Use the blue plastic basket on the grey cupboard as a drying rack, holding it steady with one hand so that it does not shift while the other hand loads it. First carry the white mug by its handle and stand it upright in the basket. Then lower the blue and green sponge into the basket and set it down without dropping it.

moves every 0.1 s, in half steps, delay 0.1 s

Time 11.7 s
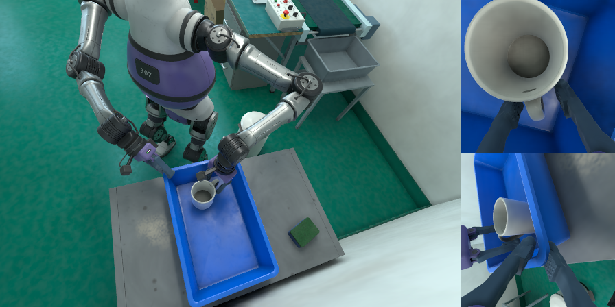C561 R475675323570562464445579528010e392651409 L511685320481597486426496567044e579624383

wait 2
L502476501497500501522
L504446500
L514424498495500502500
L527414495491500505500
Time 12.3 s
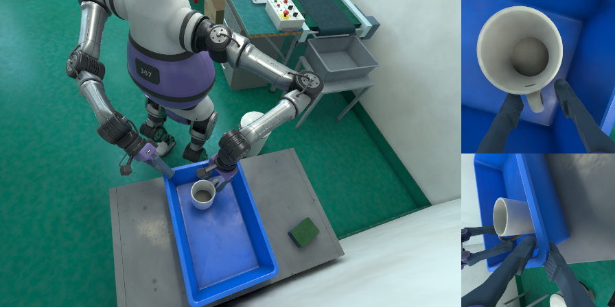C561 R475675323570562464445579528010e392651409 L511679320481597484426496567047e579623384

L553428485489500506500
L580450475486502507500
L596476469485502509500
L601494467485500509500
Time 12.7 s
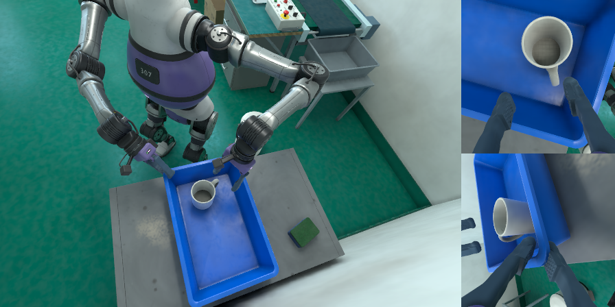C561 R475675323570562464445579528010e393651409 L523664317477594476426499568066e584619393

L603502466486500507500e515492544
L603502466486502507500
L603502466486502507500
L603504466486500507500
